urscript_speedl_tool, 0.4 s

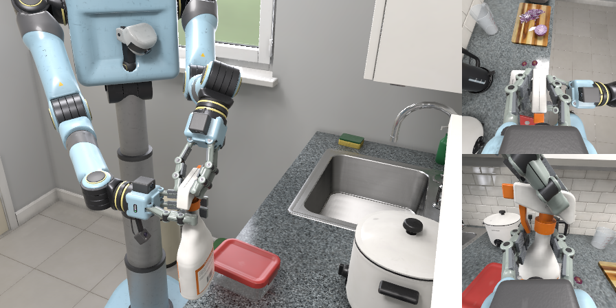R -57 496 711, 94 0 -35, -35 -8 -93, 41. L -74 433 696, -25 72 -65, -93 0 36, 24. Camera 827, 1 46 89, 100 -1 0

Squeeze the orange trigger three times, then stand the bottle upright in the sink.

speedl(in_tool([0.003, 0.000, 0.002, 0.01, 0.00, 0.01]), a=5) # right
rq_move(56) # right
speedl(in_tool([0.000, 0.000, 0.000, 0.00, 0.00, 0.00]), a=5) # left
rq_move(255) # left
